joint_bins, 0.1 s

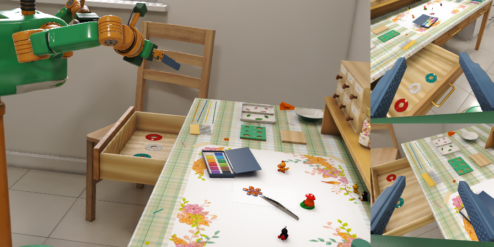R joints 81 136 -70 88 -24 78 -60, 240 -427 392, 84 35 -42, 33 -94 -12, 80. L joints 43 48 -8 105 -55 88 -41, 331 85 374, -2 -95 -32, -100 1 2, 80. Torso joints 671. Camera -450 -1423 643, 58 74 -33, 80 -60 6

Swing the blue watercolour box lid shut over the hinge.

124 133 125 141 123 109 137 224 128 128 128 128 128 128 128 255 128
